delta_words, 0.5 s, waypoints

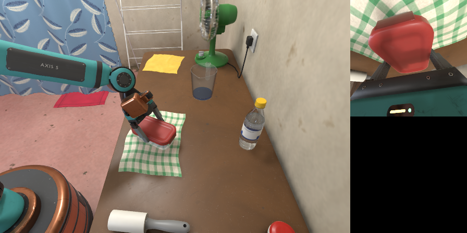R -109 541 490, 41 89 -22, 48 0 88, 97. Camera 601, -4 70 72, 100 5 0

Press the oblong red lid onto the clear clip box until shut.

R up 3 away 1 tipaway 0 close 10
